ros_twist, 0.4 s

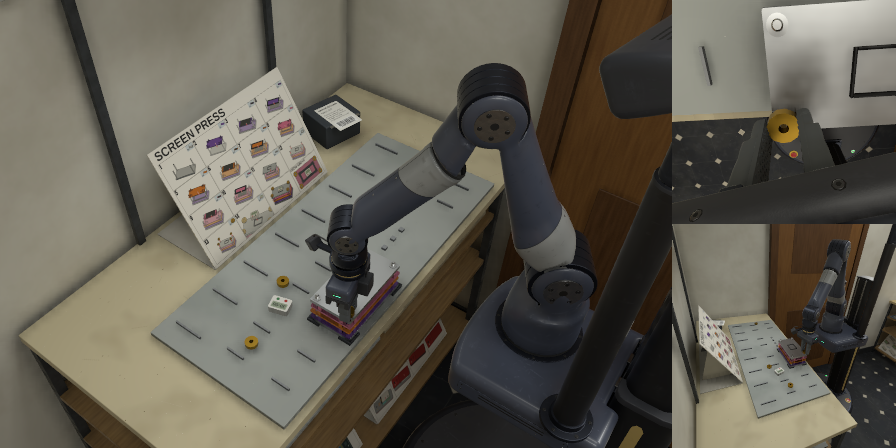R 376 187 103, 0 0 -100, 24 -97 0, 25. Base. Camera -93 852 1153, 42 -57 -71, -80 -60 -1

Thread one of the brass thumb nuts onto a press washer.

twist: {linear: {x: -0.002, y: 0.000, z: 0.000}, angular: {x: 0.02, y: 0.00, z: -2.07}}
gripper: {position: 0.017}
cmd_vel: {linear: {x: 0.000, y: 0.000}, angular: {z: 0.000}}
